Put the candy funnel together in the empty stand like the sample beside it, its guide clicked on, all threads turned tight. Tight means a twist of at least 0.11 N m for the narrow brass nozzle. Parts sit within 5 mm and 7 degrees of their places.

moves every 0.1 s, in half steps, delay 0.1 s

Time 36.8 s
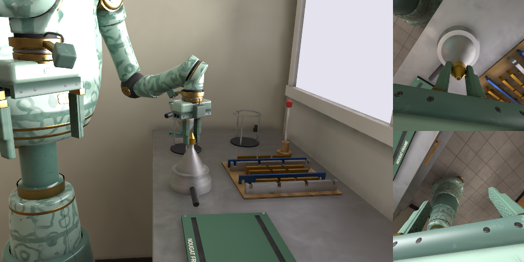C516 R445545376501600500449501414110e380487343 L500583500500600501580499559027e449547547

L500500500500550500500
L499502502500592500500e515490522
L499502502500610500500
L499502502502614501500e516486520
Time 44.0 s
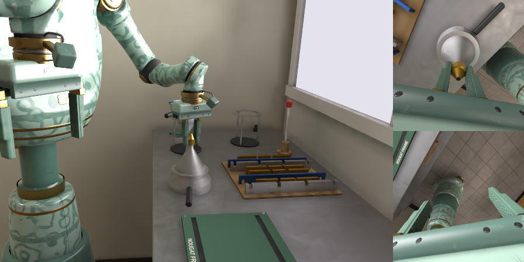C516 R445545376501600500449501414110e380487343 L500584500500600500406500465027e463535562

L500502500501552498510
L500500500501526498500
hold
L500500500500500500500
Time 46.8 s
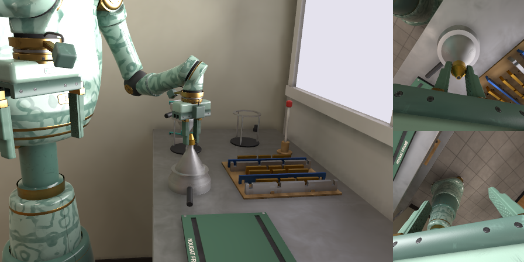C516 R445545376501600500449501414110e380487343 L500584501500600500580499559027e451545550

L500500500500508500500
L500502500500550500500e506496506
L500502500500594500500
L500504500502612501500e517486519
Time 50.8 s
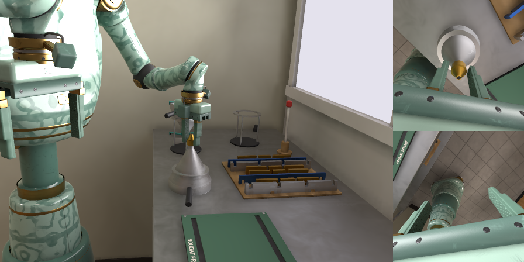C516 R445545376501600500449501414110e380487343 L500584500500600500579500439037e457540557

L499500502500394500500e486514483
L499498502500418500500
L500498500500448500463
L500500500500474500500
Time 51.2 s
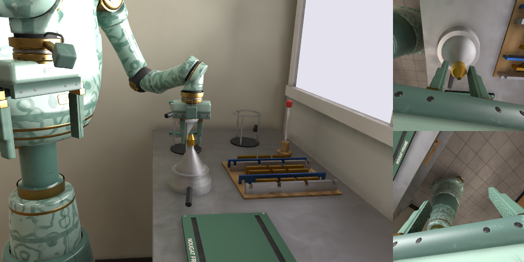C516 R445545376501600500449501414110e380487343 L500584501500600501600499508027e454543554

hold
hold
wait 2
L498502499500548500500e504496502
L498504499500596500500
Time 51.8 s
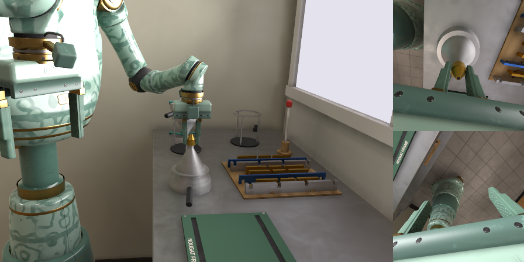C516 R445545376501600500449501414110e380487343 L500584501500600501599500511027e454543554

L498504499500612500500e513488514
L498504499500612500500
L498504499502612501500e512490511
L497504501502612501500
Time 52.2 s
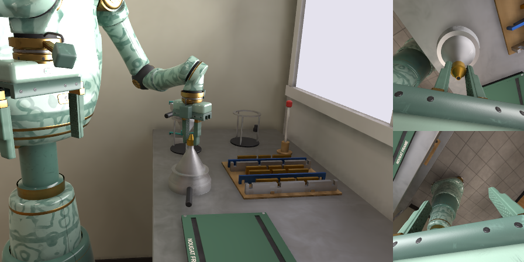C516 R445545376501600500449501414110e380487343 L500584500500600500572500430027e458539557

L497504501500614500500e509490512
L497504501500614500500
L497504501500612500500e511490509
L497504501500612500500
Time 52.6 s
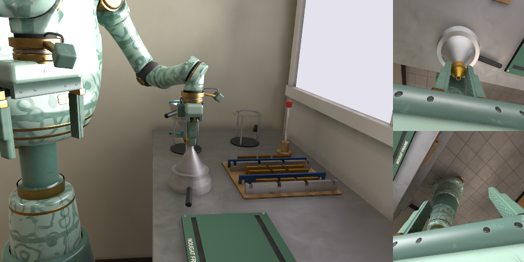C516 R445545376501600500449501414110e380487343 L500584500500600500505500400027e460537560

L497504501501612498500e510490508
L497504501503614499500
L497504501502612501500e508490507
L499504502500608500500
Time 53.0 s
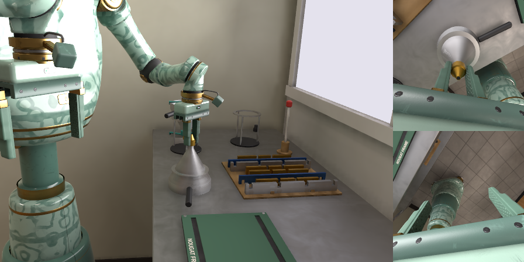C516 R445545376501600500449501414110e380487343 L500584500500600501428501430027e463535562

L499504502500582500500
L499504502502554501510e502500501
L499504502500528500500
hold
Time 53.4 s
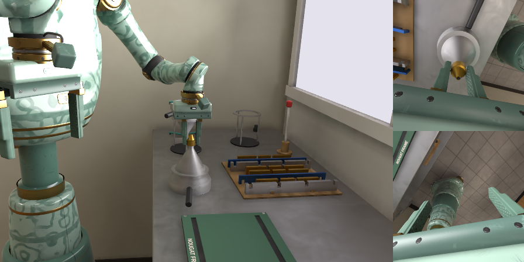C516 R445545376501600500449501414110e380487343 L500585500500600501401500488037e464533562

hold
L499498502500492500500
L500498500500450500500
L500496500500408500500e495508493
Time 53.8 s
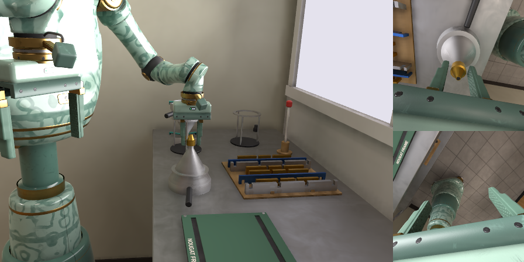C516 R445545376501600500449501414110e380487343 L500584501500600500402500482037e464533563

L500496500500390500500
L499498502500386500500e489512491
L500500500500386500500
L498500499500386500500e488512489
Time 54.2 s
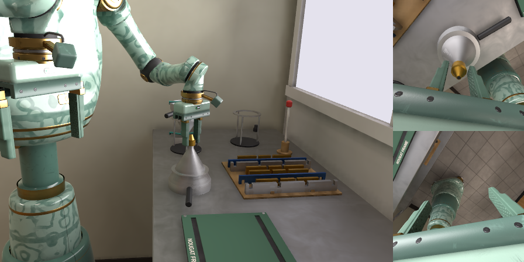C516 R445545376501600500449501414110e380487343 L500584500500600500447500415037e462536561

L500500500500384500500
L499500502500386500500e488512489
L499500502500386500500
L500500500500386500500e487514486
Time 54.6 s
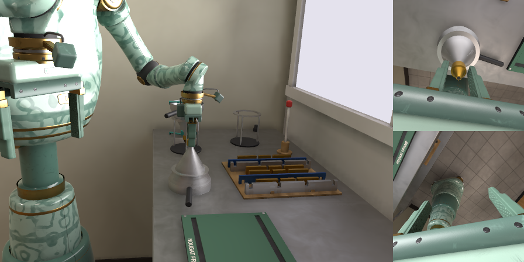C516 R445545376501600500449501414110e380487343 L500584501500600500532500405037e459538559

L500498500500384500500
L498498499500386500500e485514485
L500500500500386500500
L500500500499386502500e485514482
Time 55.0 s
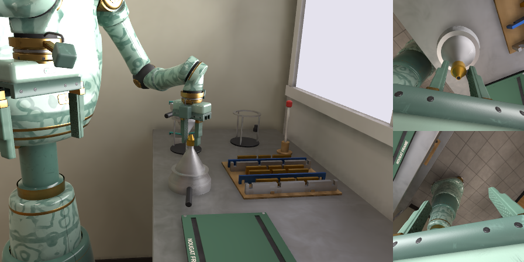C516 R445545376501600500449501414110e380487343 L500584500500600501593500464037e456541556

L500500500500386500500
L500500500500390500500e483514481
L500500500500416500500
L499500502500448500463
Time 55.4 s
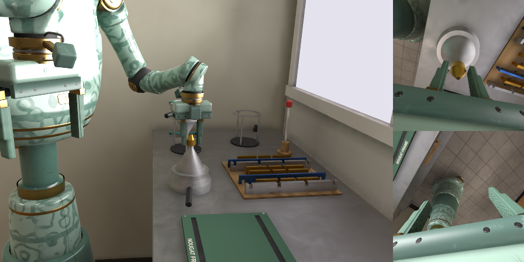C516 R445545376501600500449501414110e380487343 L500584500500600501593500538037e453544553

L499498502500476500500
hold
hold
L500498500500506500500
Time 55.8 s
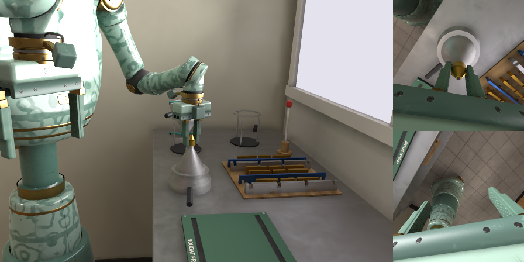C516 R445545376501600500449501414110e380487343 L500584501500600501581500559027e452544552

L500500500500542500500e503498504
L498502499500582500500
L498502499500598500500
L498502499500602500500e514488517
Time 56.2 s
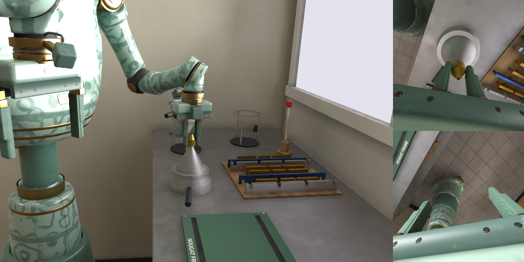C516 R445545376501600500449501414110e380487343 L500584501500600501595500531027e453543553

L498502499500600500500
L498502499500600500500e511490513
L497502501500600500500
L497502501501602498500e510490510
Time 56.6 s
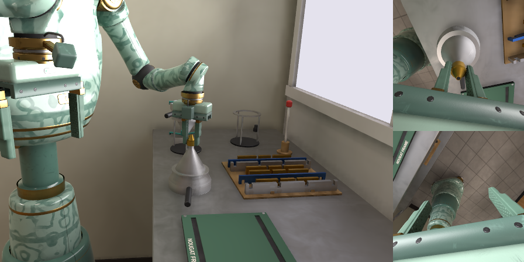C516 R445545376501600500449501414110e380487343 L500584500500600500590500456027e457540557

L497502501501602498500
L497504501500602500500e510490508
L498506499500600500500
L497508501500596500500e506494506
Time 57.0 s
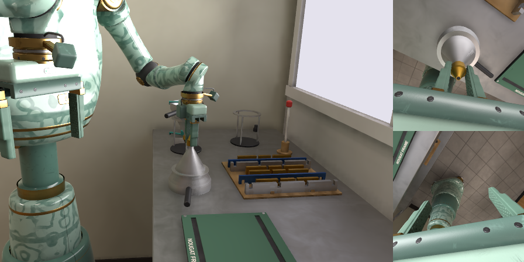C516 R445545376501600500449501414110e380487343 L500584500500600501533501406027e460538559

L497508501500576500500e503496504
L497508501500554500500e503498504
L497508501500538500500e502498501
L497508501502532501500
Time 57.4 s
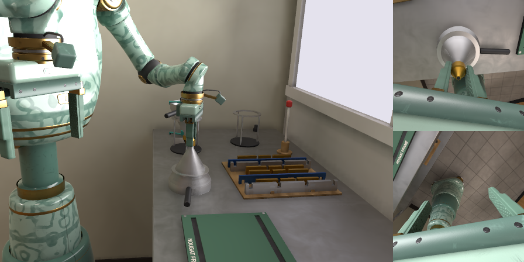C516 R445545376501600500449501414110e380487343 L500584500500600500472501404027e462536561

L497508501502532501500
L497508501500532500500
L497508501500532500500
L497508501502532501500e498502499
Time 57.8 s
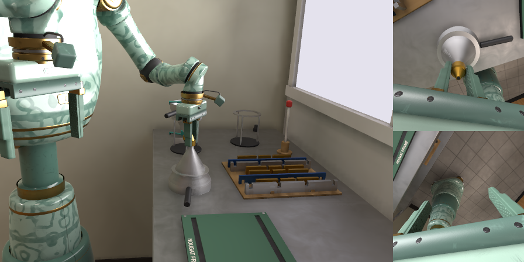C516 R445545376501600500449501414110e380487343 L500584500501600500449501414027e463534562

L497508501502530501500e497504496
L497508501500530500500
L497508501500532500500
L497508501502532501500
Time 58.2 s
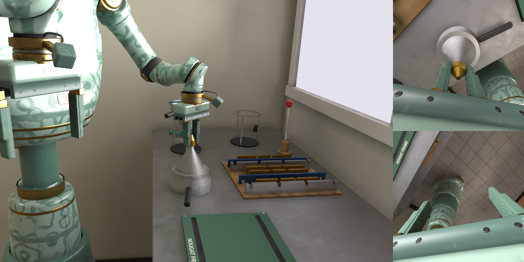C516 R445545376501600500449501414110e380487343 L500584500501600500432501427027e463534562

L497508501502530501500
L497508501500530500500
L497508501500522500500
L499508502502514501500e496506495
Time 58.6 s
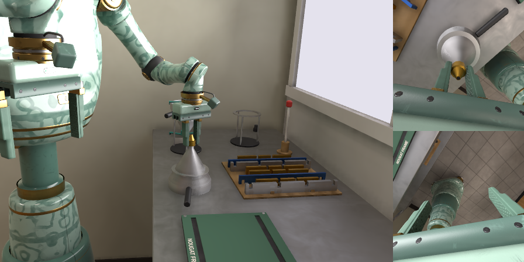C516 R445545376501600500449501414110e380487343 L500584500501600500416501446027e464533563

L499508502502512501500
L497508501500512500500
L497508501500510500500
L497508501502510501500
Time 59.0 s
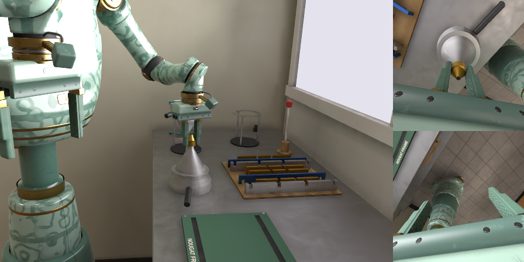C516 R445545376501600500449501414110e380487343 L500584500501600500411501454027e464533563

L500500500500498500500
hold
hold
hold
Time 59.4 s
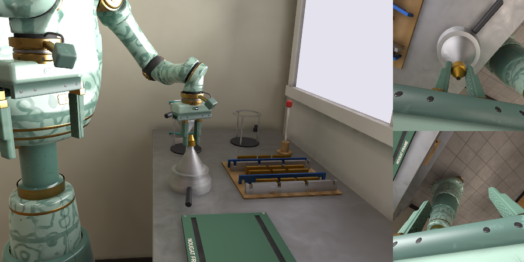C516 R445545376501600500449501414110e380487343 L500584500501600501411501454027e464533563

hold
R502500505504512497479 L500480500
R504498509510528494460 L499456497500502500500
R504496514515542490460 L501434482500516500500
R506498517518552487476 L501418464500528500500e552476481
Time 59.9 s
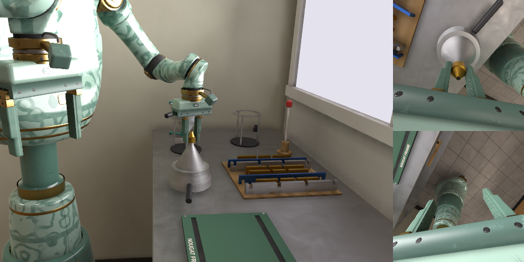C516 R446544377503600504440505420074e379488343 L500580500501600501411501455027e467531564

R509498521523560487500 L502406451498536499500
R511496522526564489500 L501400444498542499500
R511496526532564492500 L501400444500546500500
R511496529533562493500 L501400444499546502500e582432451
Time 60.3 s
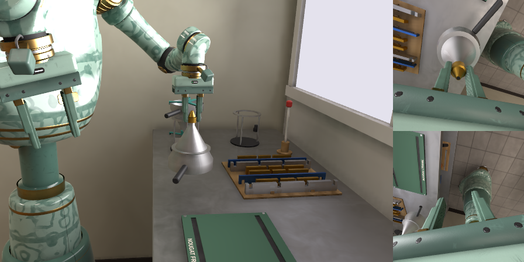C516 R448544382516597516413522456050e372493344 L500561490501600500402501479027e480524557

R513496530534562496500 L502400442499544502500e579420452
R513494530538562498500 L501400444498542499500e569416449
R512496532540560502500 L500410450498538499500e555422455
R513496535542558503500 L500424459500534500500e543426460
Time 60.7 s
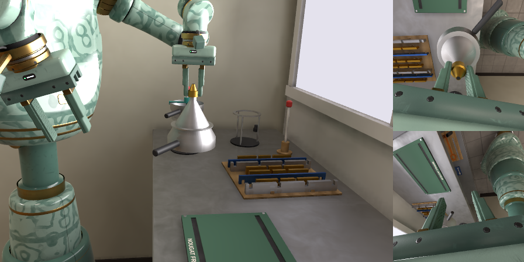C516 R451543389532589533405529514050e365501346 L501538477500600500401500516027e500503544

R514494537544556504500 L499442468499526502500e528442470
R513494539546554507500 L500460479497516501500e515464481
R515496540549552511500 L500480491498508499500
R515496540551550512500 L499492497
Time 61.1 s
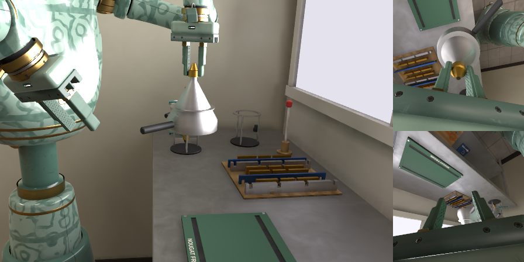C516 R455542397545577545421511560050e361508349 L501527470500600500406500533027e504495539

R515494540552546513500
R515494540553544516500e486548529
R515494540555542517500e487552532
R514494542557540517500
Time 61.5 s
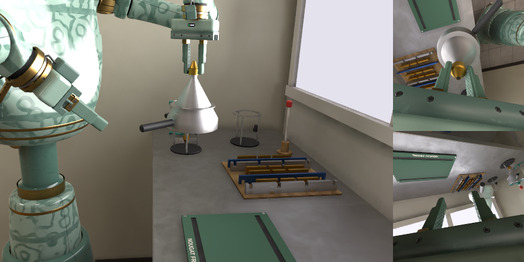C516 R458540405556562556447474581050e358517355 L501527470500600500406500533027e504494538

R514494542557536520500
R513492539559534521500
R513492539561530522500
R513492539562526525500
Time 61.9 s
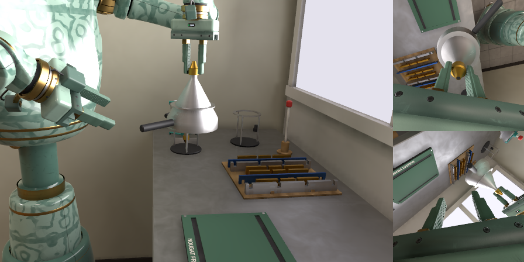C516 R462539414564543564476433570050e357528363 L501527470500600500406500533027e504494538

R514494537562524525500
R514494537563522526500
R511494538563516526500
R509494537563512526500
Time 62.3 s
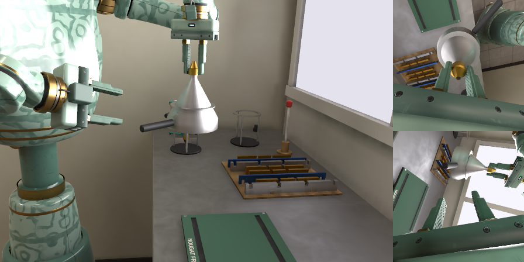C516 R465538421569526568498407537050e356536372 L501527470500600500406500533027e504495538

R510498535564510529500
R511502534564508529500
R509510533565502527500e502534572
R509516530565498527500e505530574
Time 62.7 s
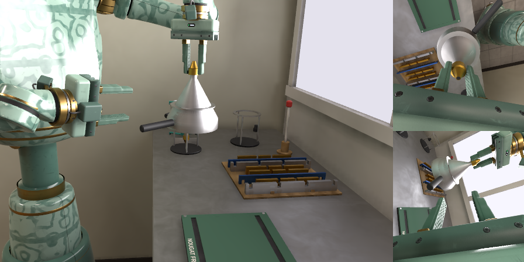C516 R468538429571502571521404481050e357546389 L501527470500600500406500533027e504494538

R507522529564496529500
R506528526564492529500
R505536523562488528500
R506542522562486528500
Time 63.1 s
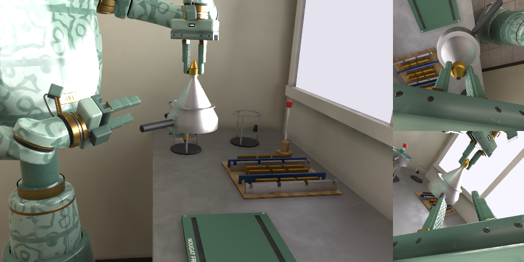C516 R469543435569483570539427443050e358550400 L501527470500600500406500533027e504494539

R506548519563482526500
R505554516562480525500
R502554513554478523500
R500552512547478519500
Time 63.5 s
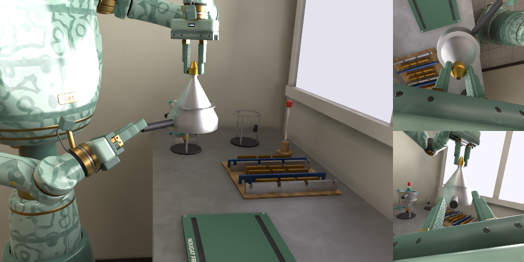C516 R471555440565459564560476424050e368553410 L501527470500600500406500533027e504494538

R501542507535484515500
R502528505522490510500
R501514503511494506500
R499504502
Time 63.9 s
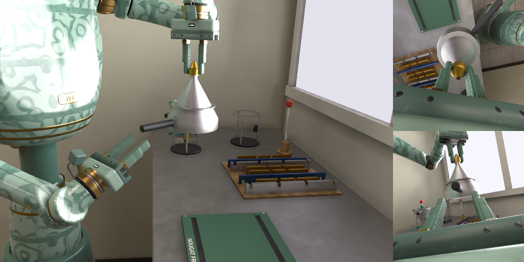C516 R471563441562450561569499428050e375552411 L501527470500600500406500533027e504494538

hold
hold
hold
R509488512501502498500
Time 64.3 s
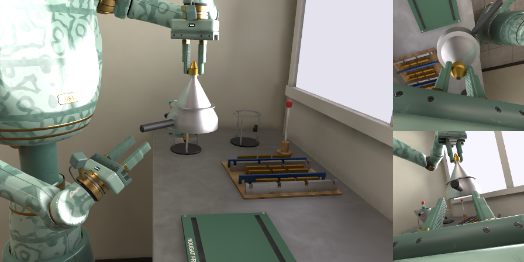C516 R471563441562450561570500429050e375552411 L501527470500600500406500533027e504494539

R522476526504506497500
R534468537
R543464542
R542464539e525498530
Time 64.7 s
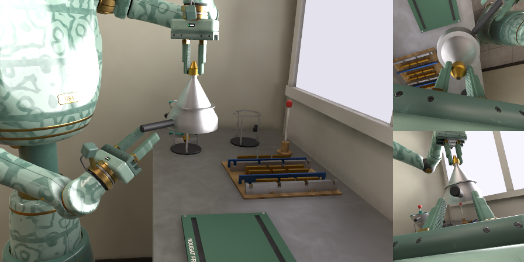C516 R479557448563448558568501427050e379552417 L501527470500600500406500533027e504494539

R534468533
R525476525
R517484519
R509492509
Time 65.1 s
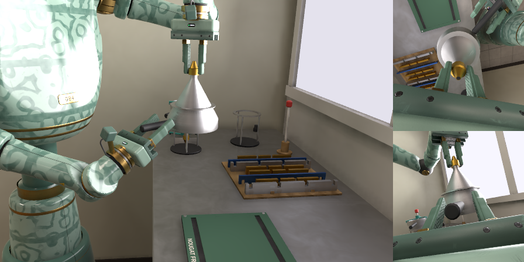C516 R485551454563448558568501427050e383552421 L501527470500600500406500533027e504494538

hold
hold
R497500501500500500460
R497500501500500500460
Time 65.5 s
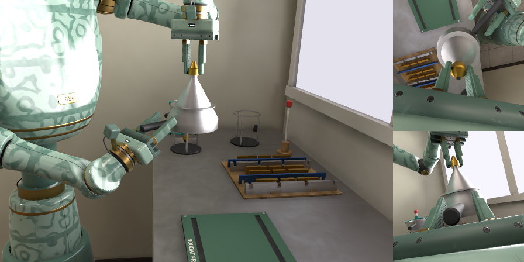C516 R485551454563448558568501427036e384552421 L501527470500600500406500533027e504495539

R500498500500500500464
R500498500
hold
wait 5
L497500501502500501523
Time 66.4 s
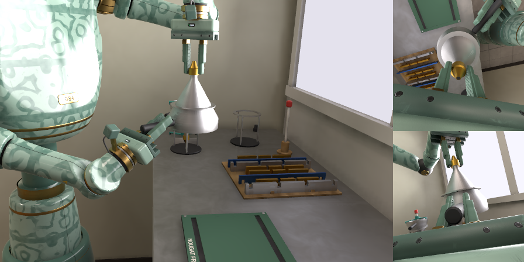C516 R485551454563449558568501427018e384552421 L501527470500600500406500533027e504495539

hold
R497496501
hold
L500490500
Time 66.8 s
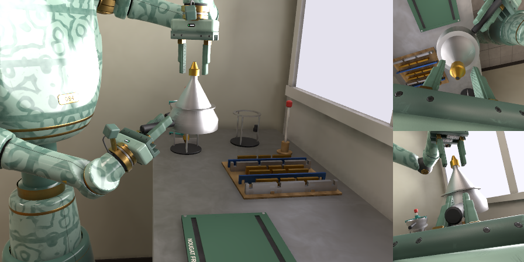C516 R485551455563449559568501427018e383552421 L501527470500600500406500533050e504494538

L500476500
L499460502e509456505
L497448501e510444503
L498450499e507454499
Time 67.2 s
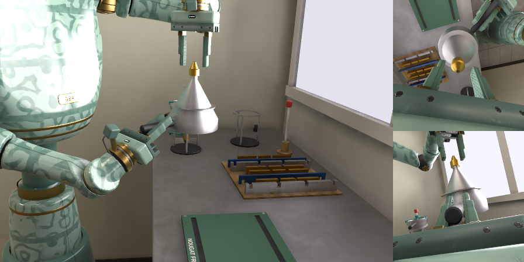C516 R485551455563449559568501427018e383552421 L501520470500600500406500533050e505489538

L500460500
R496492491 L500476500
R487482474 L499490502
R475474454
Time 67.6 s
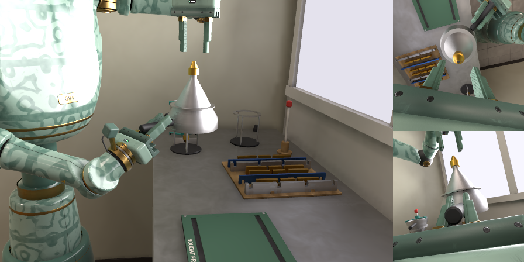C516 R484550452563450559568501427018e381552419 L501513470500600500406500533050e506481538

R466464438
R461458426
R459456418
R457456417
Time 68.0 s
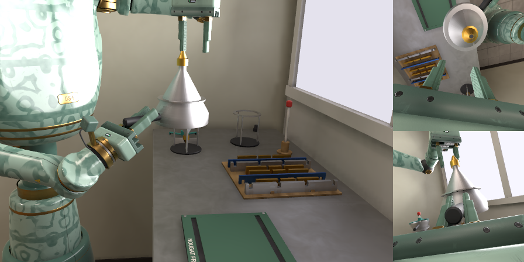C516 R476542436563450559568501427018e370552410 L501513470500600500406500533050e506481538

R459456418
R459458420
R462460429
R470466442
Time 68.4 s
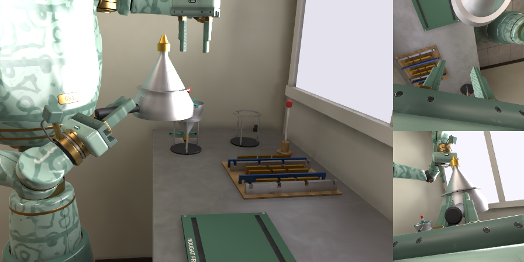C516 R466533419563450559568501427018e361550399 L501513470500600500406500533050e506481538

R478476456
R487486474
hold
hold
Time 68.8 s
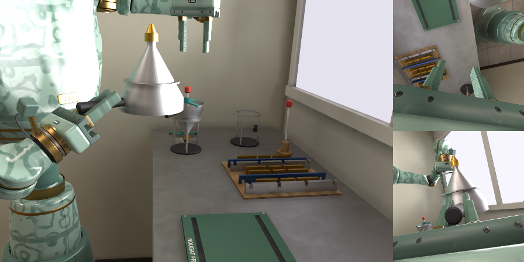C516 R463530412563449559568501427018e358549395 L501513470500600500406500533050e506481538

hold
R500496500504500497500
hold
B501500504
B501501511
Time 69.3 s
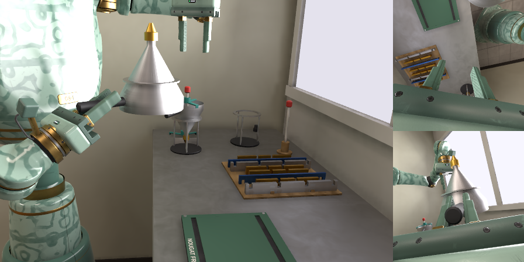C516 R463530412563448558568501427018e359549395 L501513470500600500406500533050e506481539

L500500500 B502502518
B504503525
B505504533
B505505540
